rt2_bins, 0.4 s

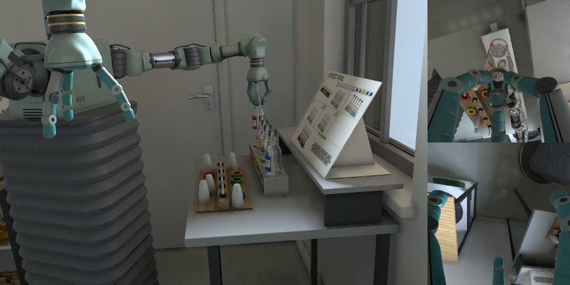R 378 -357 400, 0 0 -100, 0 100 0, 142, tips 0 -82 147, 71 41 147, -71 41 147. L 468 621 261, 0 -1 -100, 82 57 0, 21, tips 0 17 146, 16 -10 146, -17 -10 146. Base. Camera 828 -875 516, -35 90 -27, 94 34 -7

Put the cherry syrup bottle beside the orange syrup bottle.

0 128 128 128 128 128 128 0 128 128 128 128 128 128 128 128 128 128 128 91 128 128 128 245 128 128 128 128 128 128 128 128 128 128 128 128
